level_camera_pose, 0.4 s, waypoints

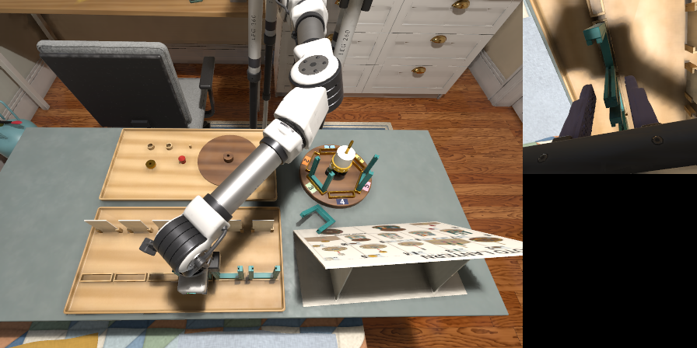R -115 613 109, -3 100 0, -1 0 100, 34. Base. Camera 1509, 2 86 51, 100 -2 0
R471653277497600500499500600034 B500500500

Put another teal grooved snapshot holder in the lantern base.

R471653277497600500499500600000
